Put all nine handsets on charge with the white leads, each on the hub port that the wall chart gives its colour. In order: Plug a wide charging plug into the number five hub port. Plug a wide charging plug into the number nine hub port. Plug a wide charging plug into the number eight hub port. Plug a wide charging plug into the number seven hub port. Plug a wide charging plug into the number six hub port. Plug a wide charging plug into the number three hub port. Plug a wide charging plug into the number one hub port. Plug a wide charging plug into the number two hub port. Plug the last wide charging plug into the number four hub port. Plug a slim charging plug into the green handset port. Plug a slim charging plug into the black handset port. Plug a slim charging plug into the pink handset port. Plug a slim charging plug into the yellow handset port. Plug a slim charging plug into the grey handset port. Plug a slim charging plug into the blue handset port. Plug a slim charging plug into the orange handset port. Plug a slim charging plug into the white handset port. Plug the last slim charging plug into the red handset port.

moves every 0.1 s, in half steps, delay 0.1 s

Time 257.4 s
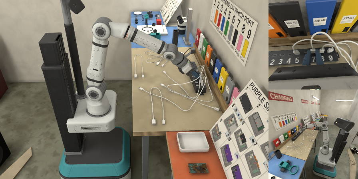C536 R590680528575566501502499400015e459612539

R499528502
R502500501500500500500
R500502500500500504500
hold
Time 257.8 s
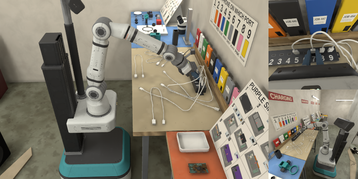C536 R590681528575567501502499400015e459612539

hold
R500502500500500500500
hold
R500502500500500500510
R499502502501500503506
hold
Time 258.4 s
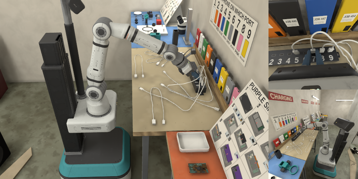C536 R590681528574567501502499400015e459612539

hold
hold
R487488499
R470472498
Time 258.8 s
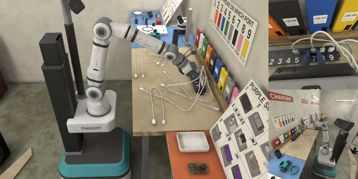C536 R590681528573568501502500400021e459612539

R444450493497496503500
R424434484493494506525
R412432465487488514500
R410442447478478525500
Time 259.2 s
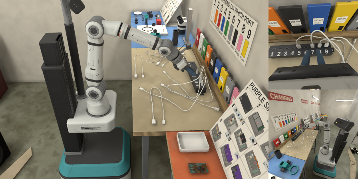C536 R579672526572569501504497400021e448610540

R418458433470470533500
R431470430465468535500
R441482430463468538500
R444488429463466538500
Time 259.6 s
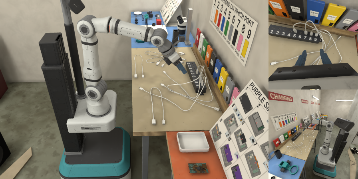C536 R562662514557582498526480405046e440610542

R447492426465466539500
R447494426464468537500
R450498425464468537500
R448498424463466538500
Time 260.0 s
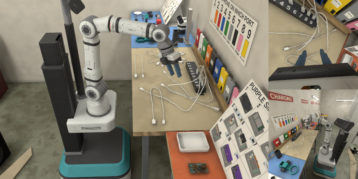C536 R551660499535593486554468422046e443610540

R453502424463466538500
R453504424463466538500
R453508424463466538500
R453512422464466537500
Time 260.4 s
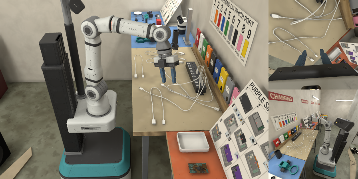C536 R540660483516593467579468448046e446610539

R455516423464466537500
R455520423464466537500
R454536421464468537500
R453552418465468535500
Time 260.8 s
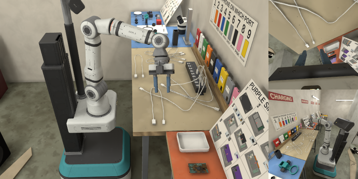C536 R531663466504584446596481477046e445610539

R460570428472474529500
R473584447480482520500
R486580468489490510500
R494564484
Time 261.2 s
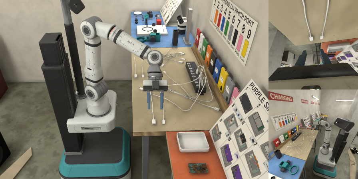C536 R522677452499572430600499497046e446610538

R498538495497498501500
R500518500
hold
hold
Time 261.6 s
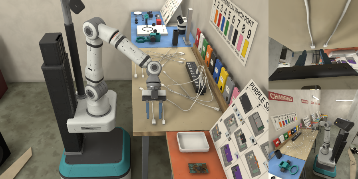C536 R522686449499570428600500499046e448611536

R500500500500500500477
R501502498502500501500
R501506498503500499500
R502510496503502499500
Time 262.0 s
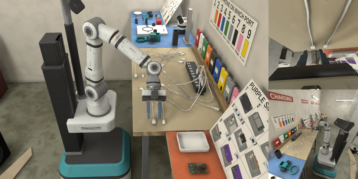C536 R522686449499570429600501499034e449611536

R499512497
R501512498
R500510500
R500512500
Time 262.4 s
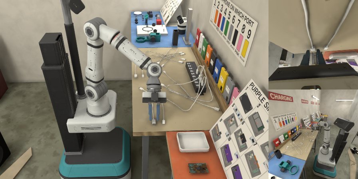C536 R522689449499571429600500499023e450611535

R500512500
R500512500
R500500500
hold
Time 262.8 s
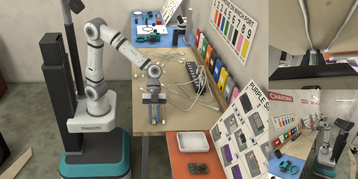C536 R522690449499570429600500499023e451611535

hold
hold
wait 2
R500500500500500500477
hold
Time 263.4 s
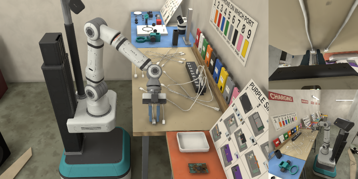C536 R522690449499571429600500499023e450611535

hold
hold
hold
R500490500
R500476500
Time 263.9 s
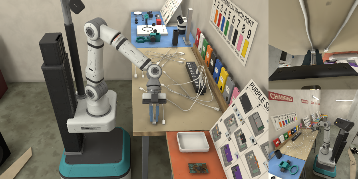C536 R522690449499571429600500499015e450611535

R500476500
R500488500
hold
hold
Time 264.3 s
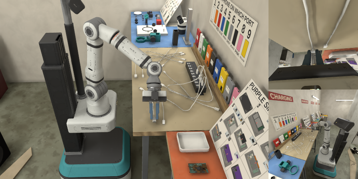C536 R522687449499571429600500499015e449611536

R502476505
R508450512503500499500
R523430537508506492500
R540426557513514486500
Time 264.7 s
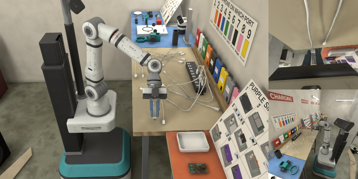C536 R523680451499572430600499498015e447610537

R554434576521522478500
R559450583530528472500
R558464581534532467500
R554472575536534463500
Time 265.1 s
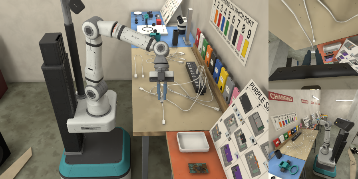C536 R533668465501581441598486483015e448611538

R553480572536536463500
R552486571535536465500
R552490571535534465500
R552490571536534463500
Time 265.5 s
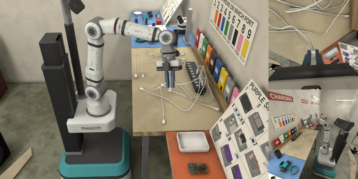C536 R544663481511592462584471454015e451611537

R552492569536536463500
R552496569536536463500
R551498568534534463500
R551500568534534463500
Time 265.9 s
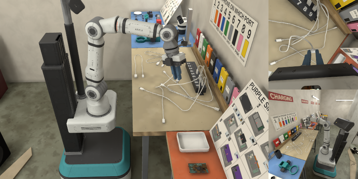C536 R555661496528594482561468427015e451611538

R551502568536534463500
R553506567536534463500
R553508567536534463500
R558512572535534465500
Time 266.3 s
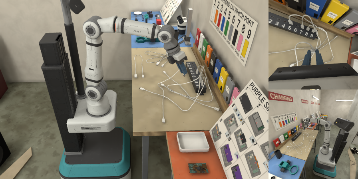C536 R565661511549587495532477408015e447610539

R568520578532532468500
R579528583528528471500
R577540574520520480500
R568550554509510489500
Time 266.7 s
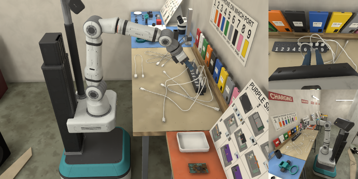C536 R579665528567574501507495400015e449611540

R545552531505504494500
R523546512
R505528502
hold
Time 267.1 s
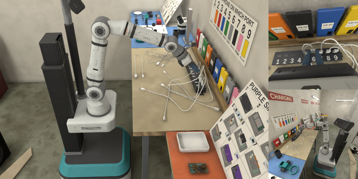C536 R589674535571570501502500400015e457612541

hold
hold
hold
hold
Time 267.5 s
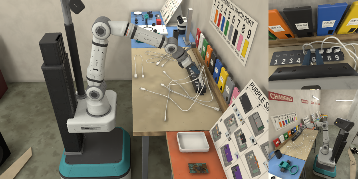C536 R589676535571570501502500400015e458612541

hold
hold
R502504501
R504508502
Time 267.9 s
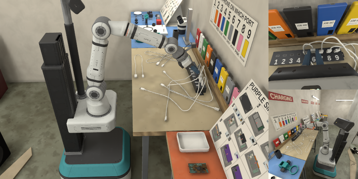C536 R589676535571570501502500400015e458612541

R502510501
R500510500
R500512500
R500512500
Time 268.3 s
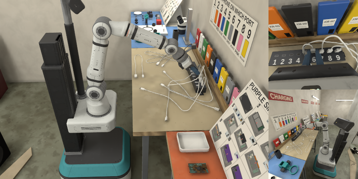C536 R590678536571570501502500400015e459612541

R500512500
R500514500
R500516500
R500520500
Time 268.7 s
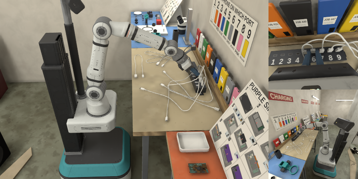C536 R590679536572570501502500400015e459612541

R500522500
R500526500
R502528501
R500526500
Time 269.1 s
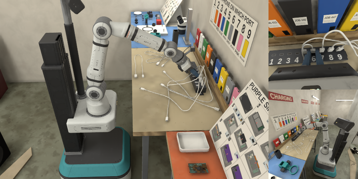C536 R590681535573569501502500400015e459612541

R500530500
R503502499499500502500
R502502501499500506500
hold
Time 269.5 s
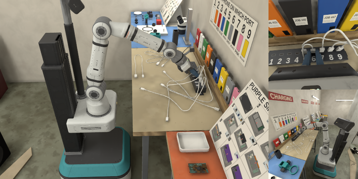C536 R590681535573568501502500400015e459612541

hold
hold
hold
R500504500499500502510
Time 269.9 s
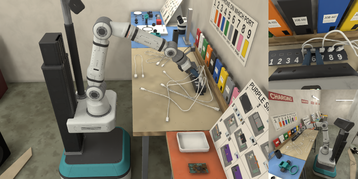C536 R590681535572569501502500400015e459612541

R500504500501500503506
hold
R501500498499498502500
R500498500
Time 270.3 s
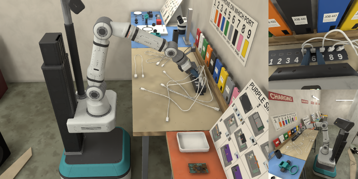C536 R590681536571570501502500400021e460612541

R485484500500500500500
R466466502500500500500
R444440512492492499500
R435426528482482496525
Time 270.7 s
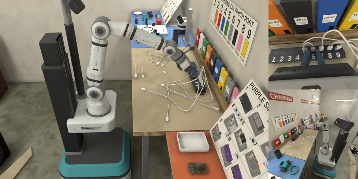C536 R586678536571571501502500400021e456611541

R443432545472472494500
R462452555464464493500
R482470560458458492500
R490480557456458491500
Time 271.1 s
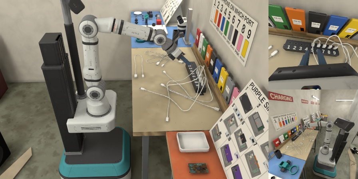C536 R575665544574568502521480404030e440610542

R499488552458458492500
R502490549458458492500
R502492549458458492500
R502494549458456492500
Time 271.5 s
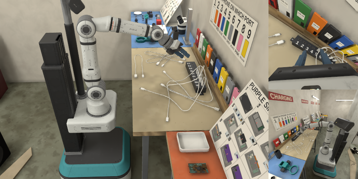C536 R574661555577563504545449427046e437610542

R502496549459456493500
R505496548460458491500
R506496551458458490500
R507498549458458492500
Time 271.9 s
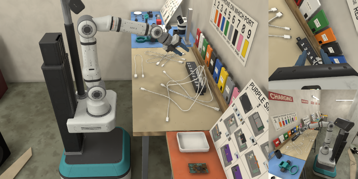C536 R574660566579560509559428463046e438610542

R507498549458458492500
R505500548458458490500
R505502548458456490500
R507502549458456492500
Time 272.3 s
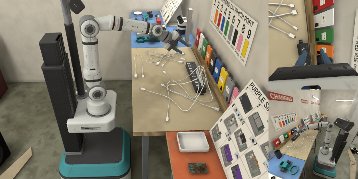C536 R575660576580559515558419506046e441610542

R509502550458458492500
R508504552458458492500
R507506549458458492500
R508506547458458492500
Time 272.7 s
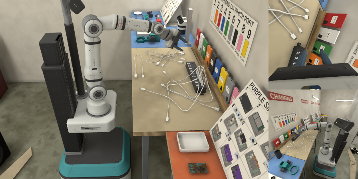C536 R577661587578559521544425548046e445610544

R509508548458458492500
R509508548459456493500
R509510548459456493500
R509512548458458490500
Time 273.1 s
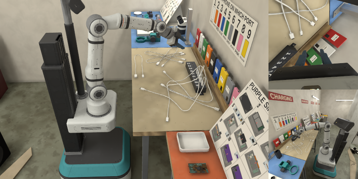C536 R578662597574562526520443580046e451611547

R509518548458458490500
R509520548458456492500
R512530551458456492500
R513544554458458490500
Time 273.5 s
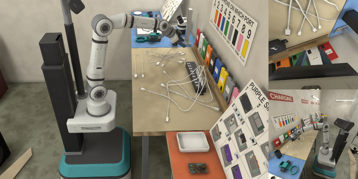C536 R580666608570566528489471595046e457612551

R514564548464464493500
R513578539474472495500
R509572524486484498500
R503554508495494498500
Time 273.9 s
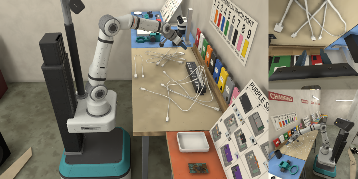C536 R583679618566569528462498593046e466615557

R500528500
R500510500
hold
hold
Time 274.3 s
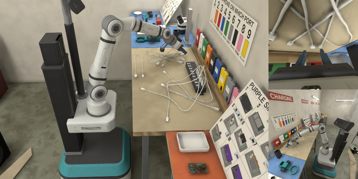C536 R584686619566569528460501592046e469616559

R498500499499500502477
R496504500500498504500
R494508499
R496510498
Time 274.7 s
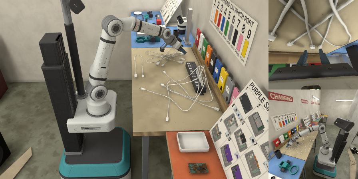C536 R583687619564571529459500591031e469616559

R498510499
R500512500
R500512500
R500500500
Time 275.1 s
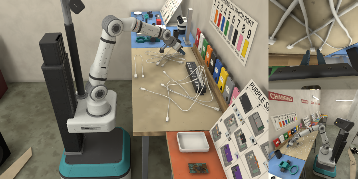C536 R583689619565570529459500591023e469616559

hold
hold
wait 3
R500500500500500500477
hold
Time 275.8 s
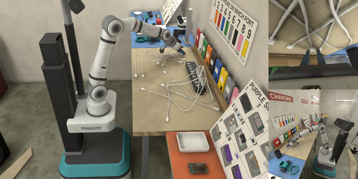C536 R583689619565571529459500591023e469616559

hold
hold
hold
R501488498
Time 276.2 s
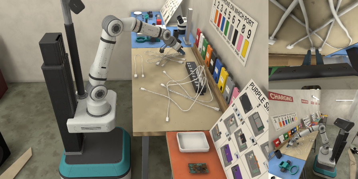C536 R583689619565571529459500591015e469616559

R501474498
R500476500
hold
hold
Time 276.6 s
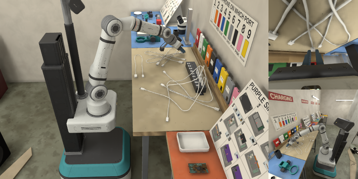C536 R583685619564571529459500591015e468616558

hold
R504498491
R508502482
R507512484
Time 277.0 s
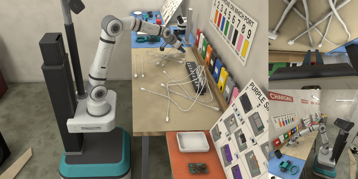C536 R583685618564571529459500591015e468616558

R502524495500500500510
R500518500499500502507
R498506499
hold
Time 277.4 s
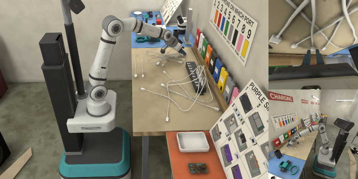C536 R584688616564571529459500591021e469616558

R500498500500500500509
R500488500
R500476500500500500522
R500478500
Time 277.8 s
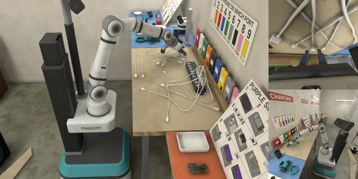C536 R584688616564571529459500591031e469616558

R500488500
R500496500
hold
hold
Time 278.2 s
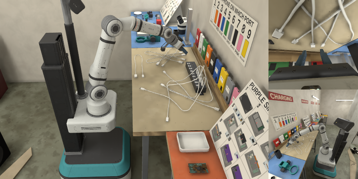C536 R584684616564571529459500591046e468616557

hold
R500502500501502498477
R500508500
R499510502498504499500
R499510502498506499500
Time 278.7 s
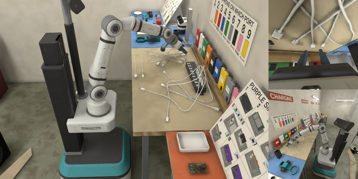C536 R584685616565571528460500592030e469616558

R499510502501506498500
R500512500
R500512500500502500500
R500510500
